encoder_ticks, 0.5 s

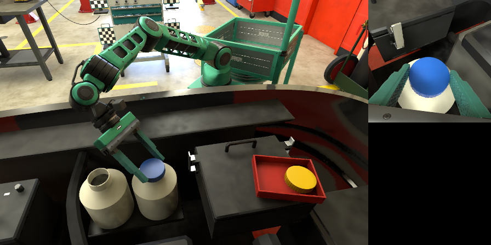R joints 22 60 60 57 19 73 79, 1011 103 949, -8 71 -70, 99 12 1, 75. Camera 1272 414 1469, -61 -44 -66, -57 82 -2
2302,2733,2735,2694,2260,2873,2946,75

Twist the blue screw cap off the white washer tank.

2428,2713,2887,2920,2331,2567,3125,85
